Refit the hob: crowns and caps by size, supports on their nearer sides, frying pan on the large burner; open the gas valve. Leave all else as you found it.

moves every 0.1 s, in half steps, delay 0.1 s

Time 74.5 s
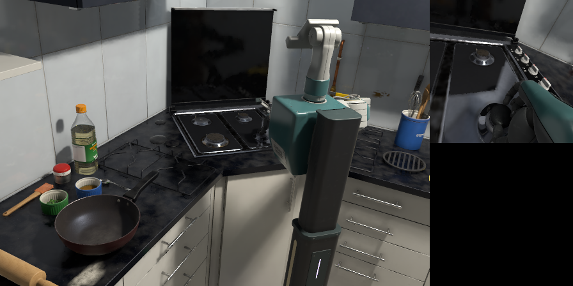C527 R564709695464593511529500596025t516519607i516574608m507545562r489543555l478542550e654653644

R498504500t500506499i501494498
R500504498
R500504498
R500506498t501508498i501493498
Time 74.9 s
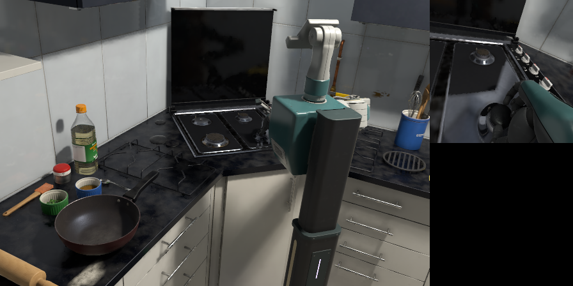C527 R564710695464593511529500596025t516519607i517574607m507545562r489543555l478542550e654654644

R499498496t501509497i501492497
Ri501492498
R498498499
hold
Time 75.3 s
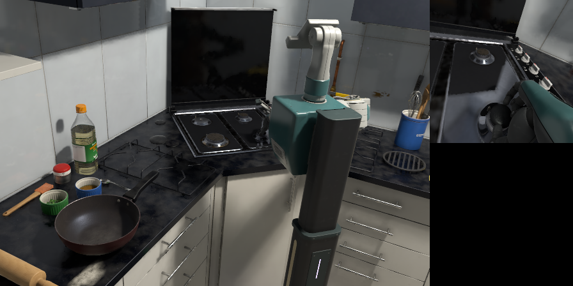C527 R564710695465593511529500596025t517519607i517574607m507545562r489543555l478542550e654654644

hold
hold
Rt500505499i501496499
Rt500499500i500499500
Ri500501500
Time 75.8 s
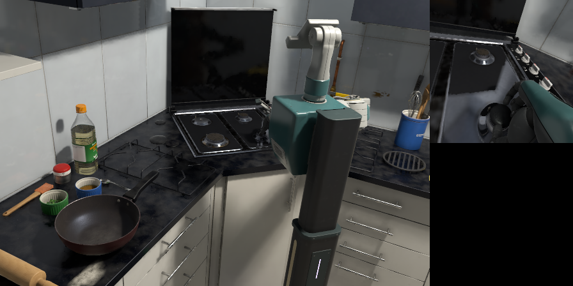C527 R564710695464593511529500596025t517519607i517574608m507545562r489543555l478542550e654654644

Rt499498500i499502500
Rt500497501i500503500
Rt499496502i499505501m500500501r500500501l500500501
Rt499496503i499505503m500499506r500499504l501498503
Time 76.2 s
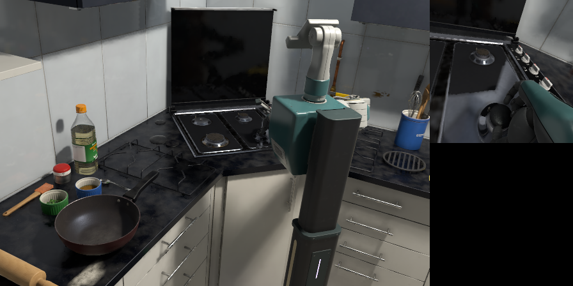C527 R564710695464593511529500596030t516516608i516577608m507545562r489543556l478542550e654654644

Rm500500507r501497505l500499504
Rt499499501m500500506r500498506l501498506
Rm500500506r500499503
R499492496m500499505r500500502l501500503
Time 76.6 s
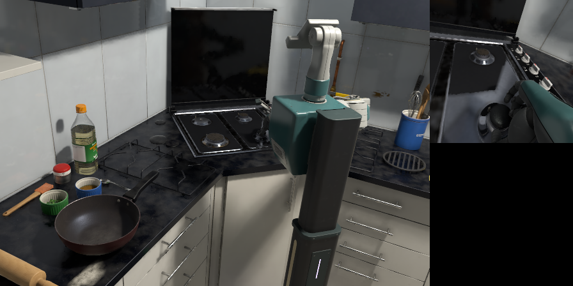C527 R564710695464593511529500596034t515513610i515581611m507544570r490540562l478539557e654654644

R499478496r500500502l501500502
R505460497
R517446494r500500502l500500502
R518450491r500500502
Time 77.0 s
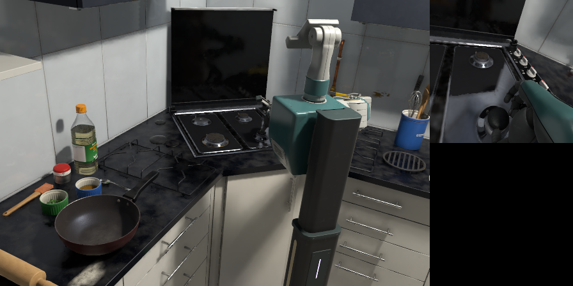C527 R566702694464593511529500596034t515514610i515581611m507543574r490540564l479539559e656650644

R509474494r500500502l500500501
hold
hold
hold
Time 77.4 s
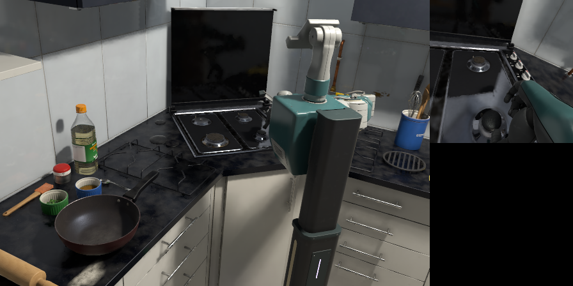C527 R567699694464593511529500596034t515514610i515581611m507543574r490540566l478539560e658649644

Rt500499501i500501502
Rt501496506i499506508
R500498498t502488512i499515513
Rt501480512i500520510
Rt497480507i501516505
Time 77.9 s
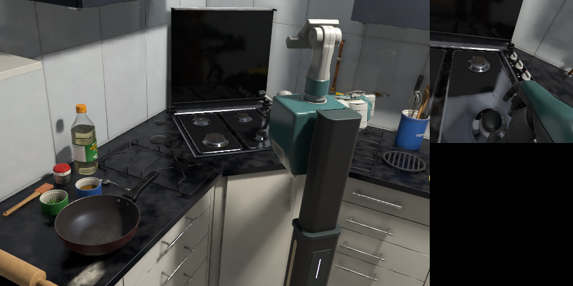C527 R567699694464593511529500596054t517501622i514597623m507543574r490540566l478539560e658649644

Rt501487501i501506501
Rt500495500i501503500
Rt500498500
hold
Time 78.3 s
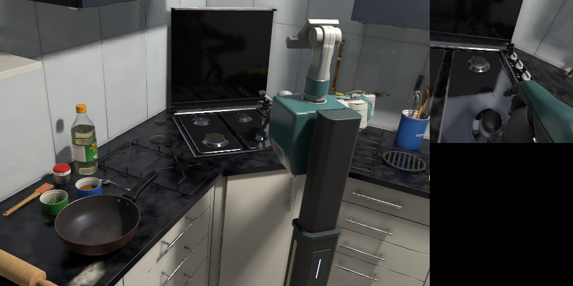C527 R567699694464593511529500596071t516488623i515606624m507543574r490540566l478539560e658649644

hold
R502486493500496500500t500508502i500495502
R507474488500488502500t500506502i500489502
R521470474499480504500t500507501
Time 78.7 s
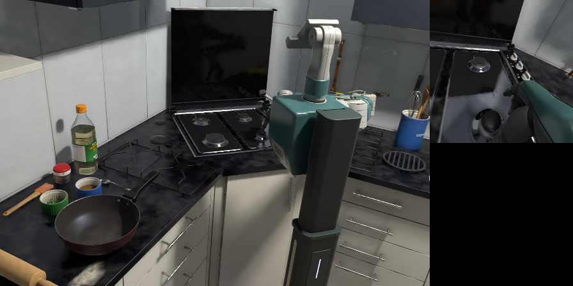C527 R568696693463593510525500597064t515493624i515600625m507543574r490540566l478539560e660647643

R535474458499472504500i500495500
R548484443499468504500
R556494433499466506500
R557500430498464507500
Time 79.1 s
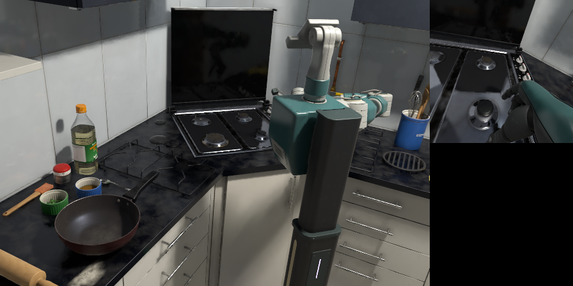C527 R579693680458591499500501600057t515497625i516595625m507543574r490540566l478539560e676644633

R557500430498464507500t500501499
R555502431498464507500t500501500i500496500
R556506433497464505500t500506501i500492501m500500498r500500498l500500498
R553516438497464505500t500501500i500501500m500500501r500500501l501500500
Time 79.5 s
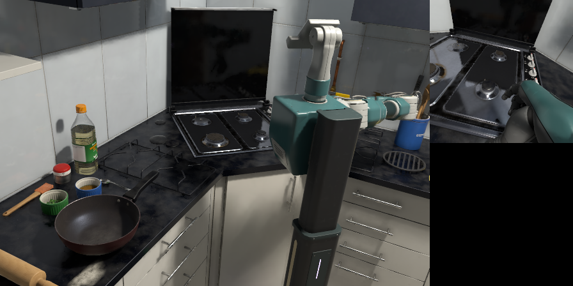C527 R591694666457589487474502596052t515500625i516590626m507543573r490540565l478539559e692639616

R546526443498466507500m500500501r500500501
R538538454499468506500r500500501l500500501
R530544462499470506500
R521540474501478504500
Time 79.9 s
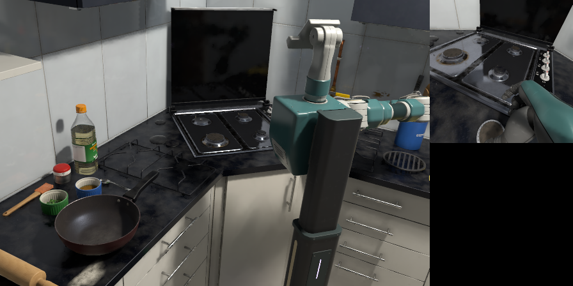C527 R598701657457587477455501589055t515499625i515595625m506543574r490540566l479539560e698636605

R512530483500486502500
R505516488500492500500
hold
hold
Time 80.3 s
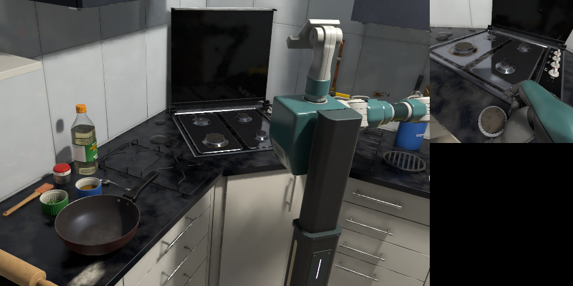C527 R600705655457587474449500586055t515499625i515595625m506543574r490540566l478539560e698636604

hold
R495500497
R493504496
R492508494
R494510491
R494510491
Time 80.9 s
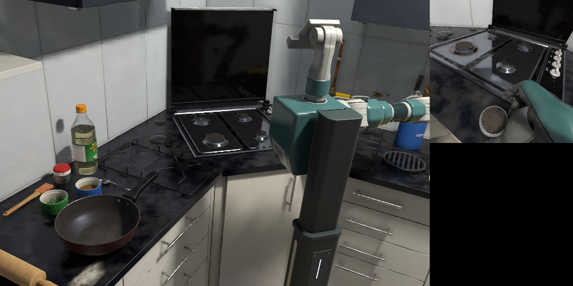C527 R599706655458587474449500586055t515499625i515595625m506543574r490540566l478539560e698636605

R494510493
R494510493
R494508493
R494508493
